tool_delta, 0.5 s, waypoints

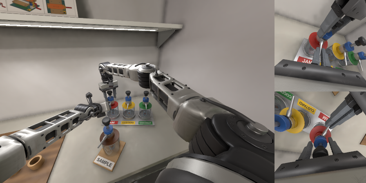R -184 343 536, 0 100 0, -75 0 -66, 53. L -187 372 472, 18 53 83, 94 -33 0, 6. Base. Head -48 29. Camera 1370, 0 48 88, 100 0 0

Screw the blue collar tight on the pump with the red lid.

R500499500500500501477 L500501499501499500494 B500500500
